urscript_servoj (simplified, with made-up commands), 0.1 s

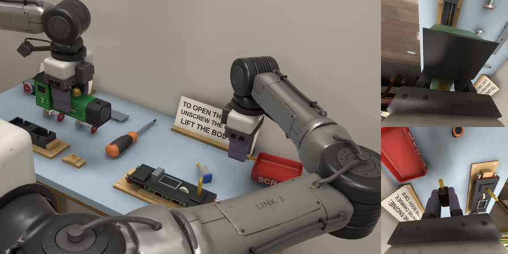R joints 87 37 -86 87 88 -92 -43, 589 -205 952, -1 0 -100, -100 -5 1, 19. L joints 95 40 -88 112 95 -93 -17, 475 148 1002, 1 0 -100, 100 0 1, 44. Torso joints 432. Base. Camera -183 -438 1499, 77 35 -53, 47 -88 10
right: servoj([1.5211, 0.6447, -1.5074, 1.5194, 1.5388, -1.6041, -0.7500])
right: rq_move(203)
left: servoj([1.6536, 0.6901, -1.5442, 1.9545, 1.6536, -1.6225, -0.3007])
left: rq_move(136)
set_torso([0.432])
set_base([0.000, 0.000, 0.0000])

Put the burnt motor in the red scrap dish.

right: servoj([1.4989, 0.6173, -1.5104, 1.3345, 1.5101, -1.5787, -0.9225])
right: rq_move(255)
left: rq_move(155)
set_base([0.000, 0.000, 0.0001])
